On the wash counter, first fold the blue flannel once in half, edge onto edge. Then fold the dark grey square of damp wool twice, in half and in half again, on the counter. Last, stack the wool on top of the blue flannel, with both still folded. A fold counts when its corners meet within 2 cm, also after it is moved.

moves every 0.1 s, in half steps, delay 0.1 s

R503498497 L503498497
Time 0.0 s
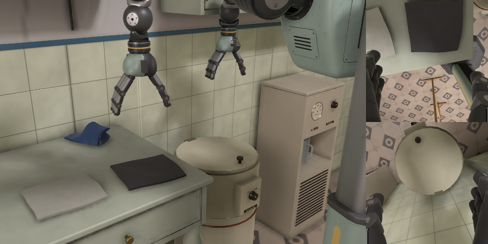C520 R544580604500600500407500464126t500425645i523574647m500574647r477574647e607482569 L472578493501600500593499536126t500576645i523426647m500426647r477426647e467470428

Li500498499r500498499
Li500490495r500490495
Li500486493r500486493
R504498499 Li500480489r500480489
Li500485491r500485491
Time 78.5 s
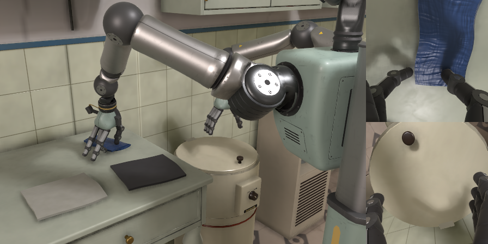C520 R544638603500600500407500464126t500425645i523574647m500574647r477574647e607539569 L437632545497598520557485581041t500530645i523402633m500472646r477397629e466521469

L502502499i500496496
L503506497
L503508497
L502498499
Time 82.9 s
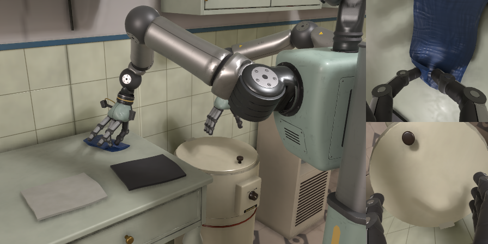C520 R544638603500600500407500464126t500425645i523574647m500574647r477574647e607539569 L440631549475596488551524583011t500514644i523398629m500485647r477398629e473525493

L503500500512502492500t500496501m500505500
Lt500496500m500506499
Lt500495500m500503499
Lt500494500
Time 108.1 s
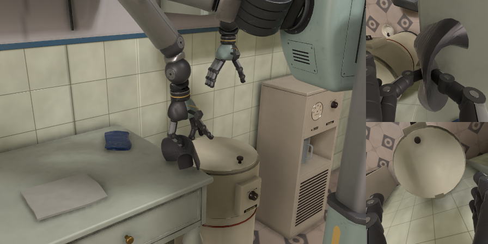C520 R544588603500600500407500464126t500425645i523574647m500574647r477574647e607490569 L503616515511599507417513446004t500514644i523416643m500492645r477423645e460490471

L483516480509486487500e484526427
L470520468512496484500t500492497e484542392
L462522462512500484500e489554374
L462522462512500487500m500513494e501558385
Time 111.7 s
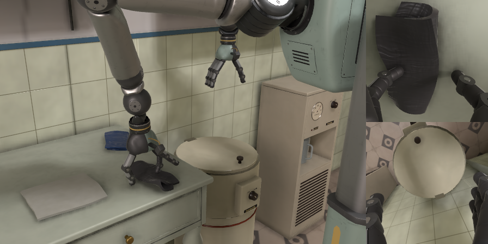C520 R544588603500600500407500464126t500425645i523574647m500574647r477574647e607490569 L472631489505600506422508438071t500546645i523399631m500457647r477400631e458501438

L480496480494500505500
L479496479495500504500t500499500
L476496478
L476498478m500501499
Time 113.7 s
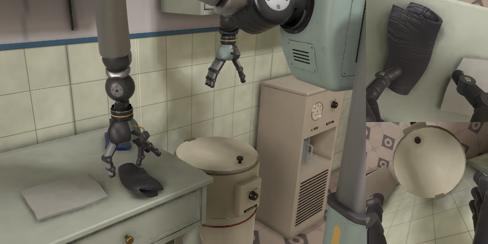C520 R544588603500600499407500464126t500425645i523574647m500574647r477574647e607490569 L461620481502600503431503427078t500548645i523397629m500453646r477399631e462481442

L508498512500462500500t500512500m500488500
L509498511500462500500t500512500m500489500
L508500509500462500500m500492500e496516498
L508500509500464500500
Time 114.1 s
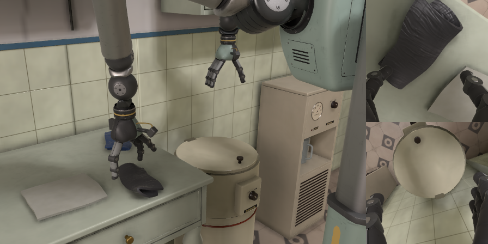C520 R544588603500600500407500464126t500425645i523574647m500574647r477574647e607490569 L462621485501600503459503409107t500563645i523397629m500438647r477399631e461485440

L507500508500464500500
L504500507500464500500
L504502505498464501500
L507502505500462500500
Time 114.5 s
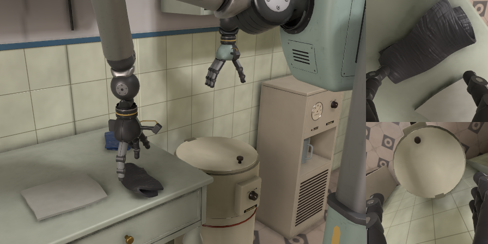C520 R544588603500600499407500464126t500425645i523574647m500574647r477574647e607490569 L463621486501600502485502401110t500565645i523397629m500437647r477399631e460489439

L507500505500462500500
L505502503500462500500
L505502503501464502500
L504504502500464500500e497520497
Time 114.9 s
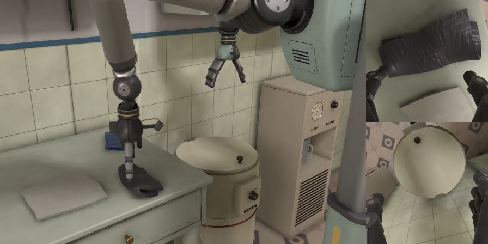C520 R544588603500600500407500464126t500425645i523574647m500574647r477574647e607490569 L463622488500600502514502401111t500565645i523397629m500437647r477399631e460493437

L503504500500464500500
L503508500498466501500
L503522500498474501500
L503536497500484500500
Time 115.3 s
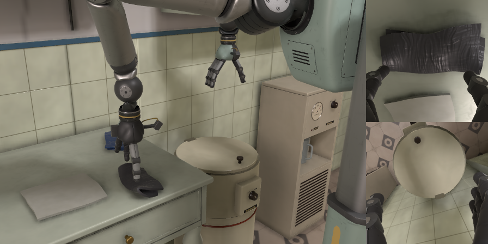C520 R544588603500600499407500464126t500425645i523574647m500574647r477574647e607490569 L463625488499600501538501408111t500565645i523397629m500437647r477399631e459499435

L505526496
hold
hold
hold
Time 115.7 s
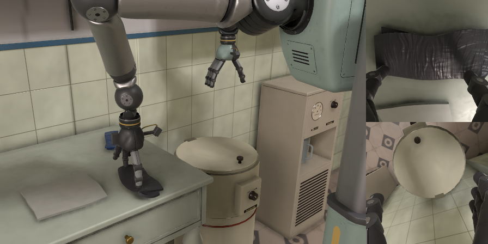C520 R544588603500600500407500464126t500425645i523574647m500574647r477574647e607490569 L463629488500600501541501409111t500565645i523397629m500437647r477399631e459504433

hold
L500498497
L500502497
L503506497500498500500
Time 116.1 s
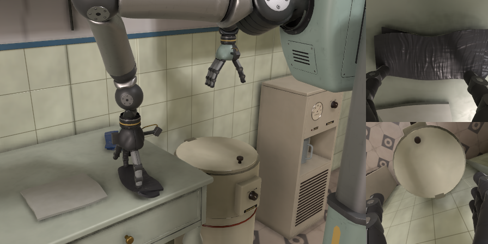C520 R544588603500600499407500464126t500425645i523574647m500574647r477574647e607490569 L463629488500600501540501409111t500565645i523397629m500437647r477399631e459504433

L503508497
L500508497
L500508497
L503508497
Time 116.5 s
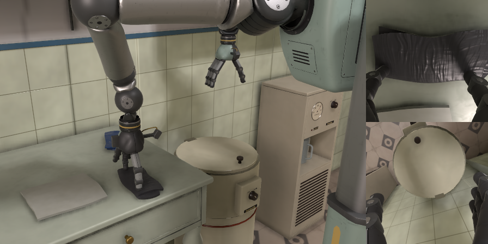C520 R544588603500600500407500464126t500425645i523574647m500574647r477574647e607490569 L463632488500600501541501409111t500565645i523397629m500436647r477399631e459509432

L503508497
L503496497
hold
hold
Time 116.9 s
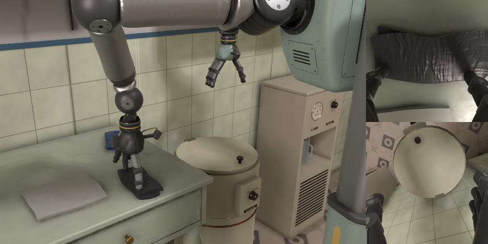C520 R544588603500600500407500464126t500425645i523574647m500574647r477574647e607490569 L463632488500600501541501409111t500565645i523397629m500436646r477399631e459509432

hold
hold
hold
hold
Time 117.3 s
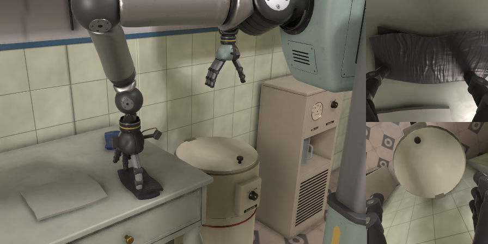C520 R544588603500600500407500464126t500425645i523574647m500574647r477574647e607490569 L463632488500600501541501409111t500565645i523397629m500436646r477399631e459509432

hold
L503500497
hold
L502500499498500501500
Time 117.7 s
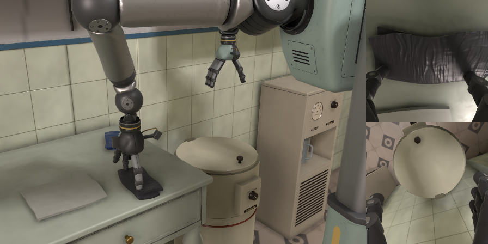C520 R544588603500600500407500464126t500425645i523574647m500574647r477574647e607490569 L463632488500600501541501409111t500565645i523397629m500436646r477399631e459509432

hold
hold
hold
L506500498
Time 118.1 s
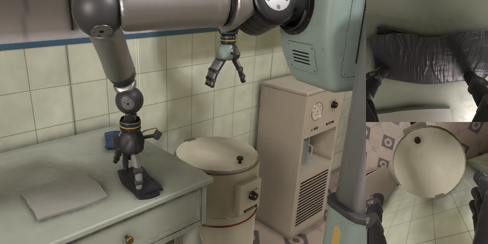C520 R544588603500600500407500464126t500425645i523574647m500574647r477574647e607490569 L463632488499600500541500409111t500566645i523397629m500436646r477399631e460512431

L522500504500496500500t500504500m500495501
L540500513502492499500t500508499m500491500
L548500516502490499500t500509499m500492500
L550502515500490500500t500506499m500494499
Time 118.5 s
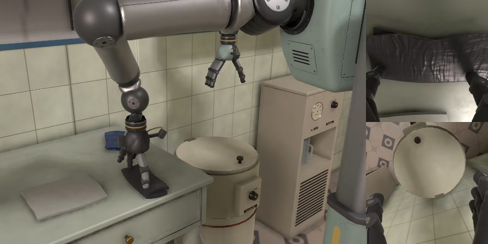C520 R544588603500600499407500464126t500425645i523574647m500574647r477574647e607490569 L470632491500600501546501411124t500571644i523397629m500429647r477399631e461520428

L551500516500490500500t500503500
L551500516500492500500t500500501
L550502518500492500500t500499501
L550502518500490500500
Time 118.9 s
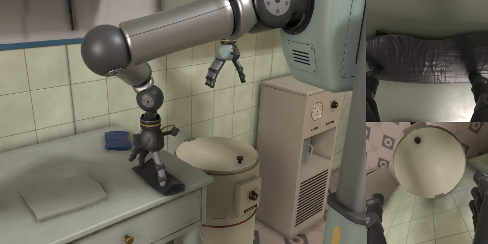C520 R544588603500600500407500464126t500425645i523574647m500574647r477574647e607490569 L478632494500600500551501414126t500573645i523397629m500427647r477399631e463530427

L550500518500490500500t500499501m500499500
L550502518500490500500t500499501
L551502519501490502500m500501500
L547502518501492502500m500501501r500498498
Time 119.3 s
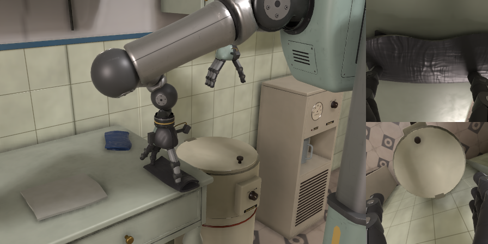C520 R544588603500600500407500464126t500425645i523574647m500574647r477574647e607490569 L489632498499600500557500418126t500572646i523397629m500427647r477399631e467545432

L532502509500494500500t500496501i500502502m500508503r500499499
L514502504t500491502i500506505m500514504r500502502
Lt500489503m500519505r500505504
Lt500490503i500506505r500507505
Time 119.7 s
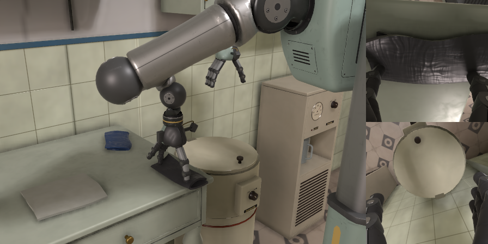C520 R544588603500600500407500464126t500425645i523574647m500574647r477574647e607490569 L493632500500600500559500419121t500570646i523400632m500431648r477401633e467547434

Lt500492502i500506505m500512503r500507505e497496500
Lt500496501i500506505m500507501r500507505
Lt500498500i500507505m500504500r500507504
Lt500499500m500501500
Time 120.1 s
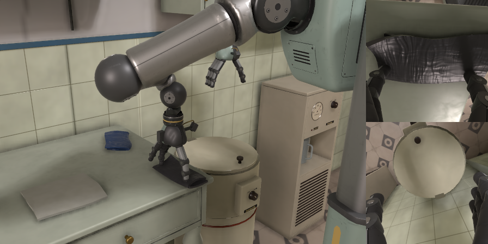C520 R544588603500600500407500464126t500425645i523574647m500574647r477574647e607490569 L493631500500600500559501419112t500567647i523408638m500437649r477411640e466546435

L505504493t500500499i500501501m500499499r500502501
L508504485m500498499r500499499e496490495
L510504481i500497498r500495497e492482491
L511504480i500494495r500494496e492480494
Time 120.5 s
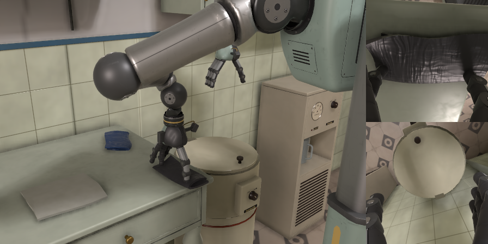C520 R544588604500600499407500464126t500425645i523574647m500574647r477574647e607490569 L494631498500600500559500420114t500565646i523408638m500433648r477412640e466543434

L511504480t500502499i500493495m500501500r500493495e493480495
L508502485i500493494m500501500r500494496e495484497
L506502489t500502499r500494496e494488500
L503498495i500494495e494490502
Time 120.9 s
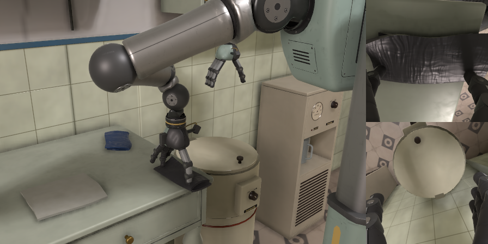C520 R544588603500600500407500464126t500425645i523574647m500574647r477574647e607490569 L495632496500600500559500420117t500566646i523405636m500431647r477405635e464540433

L503488497501500502500r500497498e493484504
L503476497505500503500e490468501
L500468494512498505500r500499499e484434488
L498462486521498503500t500505500i500496496m500497500r500496497
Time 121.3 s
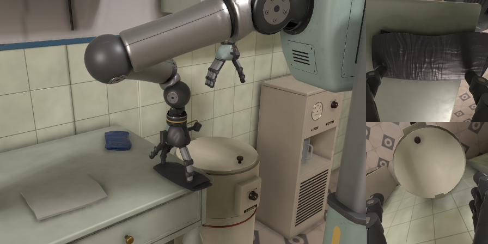C520 R544588604500600499407500464126t500425645i523574647m500574647r477574647e607490569 L495628495498600504560505420117t500567645i523402633m500433647r477401632e462531432

L498460483526496499500
L499472490517498498500t500504500
Lt500502500i500498498
L503500500502500499500i500495496
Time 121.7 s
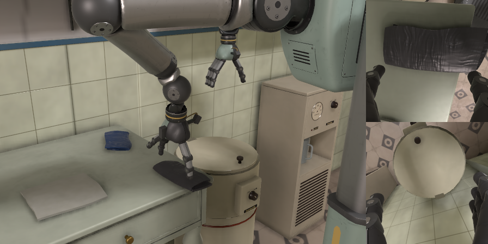C520 R544588603500600500407500464126t500425645i523574647m500574647r477574647e607490569 L495622493498599516561514422125t500572645i523403634m500429647r477398629e460510429

hold
L502498499
hold
Li500498498
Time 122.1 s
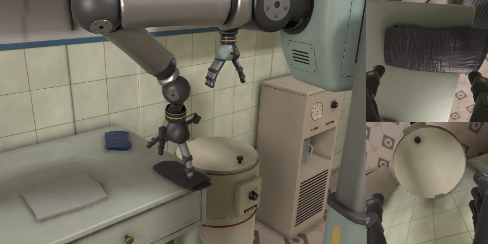C520 R544588603500600499407500464126t500425645i523574647m500574647r477574647e607490569 L495622493498599516561514422126t500573645i523399630m500429647r477397629e460510430

Ri500506498r500506498
Ri500516492r500516492
Ri500516492r500516492 Li500498498
Ri500522486r500522486
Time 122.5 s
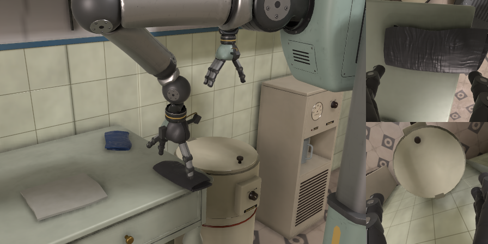C520 R544588604500600500407500464126t500425645i523586641m500574647r477586641e607490569 L495622493498599516561514422126t500573645i523399631m500429647r477397629e460510430

Ri500517488r500517488
Ri500510492r500510492 Li500497497
Ri500504496r500504496
hold
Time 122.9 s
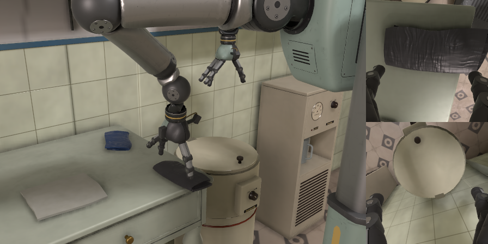C520 R544588603500600500407500464126t500424645i523601630m500574647r477601630e607490569 L495622493498599516561514422126t500573645i523399631m500429647r477397629e460510430

R503498492498502501500t500502500m500498500 L506500495503500500500t500498500i500498498m500501500
R502500469490514504500t500506500m500495500 L523502480511502501500t500494500m500505500
R501502446481524506500t500509500m500492500 L538502467520504504500t500491500m500508500
R499504435478530506500t500510500m500490500 L543500461522506504500t500490500m500510500
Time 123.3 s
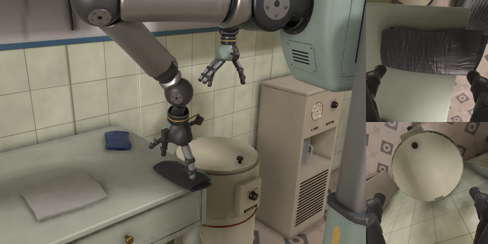C520 R544589599499600495405497470124t500428645i523602629m500570647r477602629e609490570 L498623491498598521560518422118t500569645i523400631m500433647r477397629e460506429

R496504432477530507500t500510500m500490500 L540500460524506503500t500491499m500510499
R493508434477530507500t500508500m500489500 L534504466524504503500t500493499m500510499
R489510435477530507500t500507499m500489499 L531506468525504505500t500494500m500510500
R485512434478530508500t500506499m500489499 L529506472525504505500t500494500m500510500
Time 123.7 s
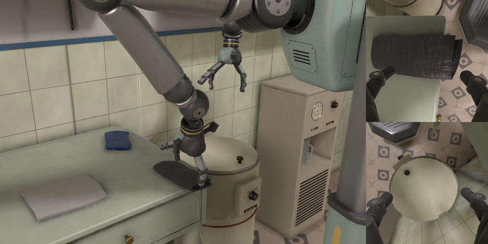C520 R542590583490597477401489497097t500440646i523602629m500555647r477602629e617497576 L507624483497592540557535425094t500558645i523400632m500447647r477397629e461502428

R483514435478528508500t500506500m500490500 L526506475525504505500t500493500m500511500
R483516435477528507500t500507500m500489500e523540514 L527506479525504505500t500492500m500511500
R482518433477530507500t500508500m500489500 L525508483525506505500t500491500m500505500
R479518436478530508500t500509500m500488500 L519512489524506506500t500491500m500504500
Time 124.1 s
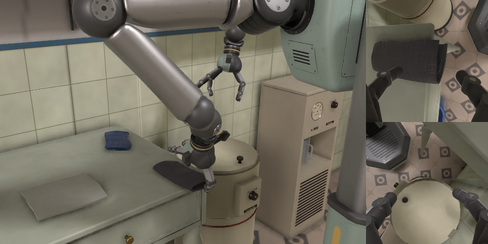C520 R537593570480592466403485518080t500446645i523602629m500544646r477602629e622503578 L511625480496584554554548430076t500552645i523400632m500458647r477397629e462511425

R478520437478528508500t500509500m500488500 L518516493524504506500t500491500
R475522437477528507500t500509500m500488500 L518526493525504507500t500503500
R472522434477530507500t500509500m500488500 L518536493523506509500t500499500i500499499m500508499r500502502
R473522436480530507500t500509500m500494500 L515544495522506507500t500501500i500497497m500501500r500501500
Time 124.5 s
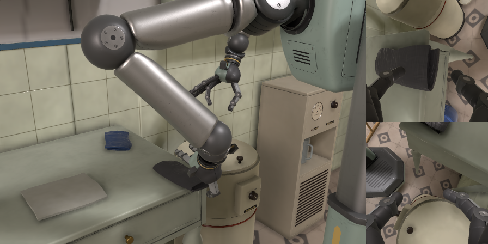C520 R530599555466583457411486544054t500457645i523602629m500528647r477602629e628519580 L515631478494571570548564439068t500547645i523400632m500462646r477397629e467529417

R472526434478530508500t500509500m500495500 L511546498519506507500t500496500r500500499
R469528437477530507500t500510500m500496500 L507528499512504505500t500496500i500497497r500499499
R468528438477530507500t500511499e508564485 Lt500496500
R468526438478528508500t500512499 Lt500500499m500501500
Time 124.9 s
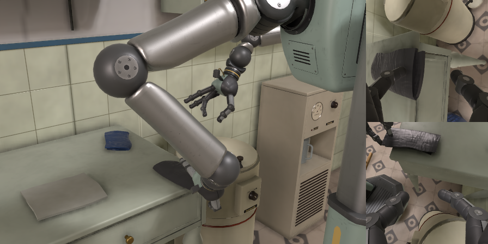C520 R523605541451574453425492565038t500467645i523602629m500523646r477602629e631534578 L516637478494564577544571445065t500544645i523401632m500461647r477397629e471537415

R468528438480528507500t500505499i500499501m500492498r500499501 Lt500496499i500498498m500507499r500502502
R465528435482524507500t500513496i500496503m500479492r500496503 Lt500499500i500496497m500499500r500500501
R462530438487520506500t500501500i500501500m500501500r500501500 Lt500498500m500498500
R458536439493512504500t500500501m500504502
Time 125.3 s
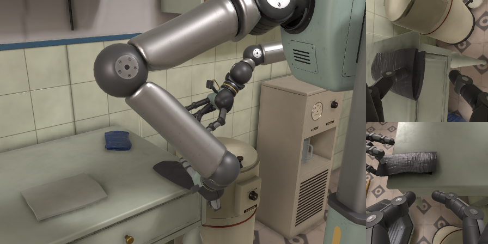C520 R514611527440565454438499579015t500477643i523600631m500510643r477600631e630549572 L516637478494564577544571444061t500542645i523399631m500463646r477397629e471537415

R455540439t500499502m500512504
R448546437e438526459 Lt500499500r500499499
R445550437e430524452
R442554436e430526444
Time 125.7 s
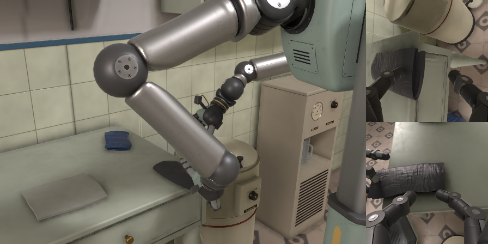C520 R504620515439564454439499579028t500476645i523603629m500521646r477603629e622554565 L516637478494564576544571444062t500541645i523398629m500462646r477399630e471537415

R449548444
R470528465
hold
R504498502
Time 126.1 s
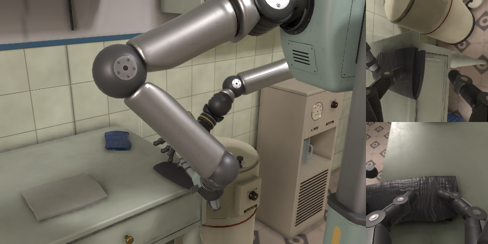C520 R495628506439564454439499579028t500476645i523603629m500522646r477603629e609559555 L516637478494564577544571444062t500541645i523398629m500462646r477399630e471537415

hold
hold
hold
L500500497
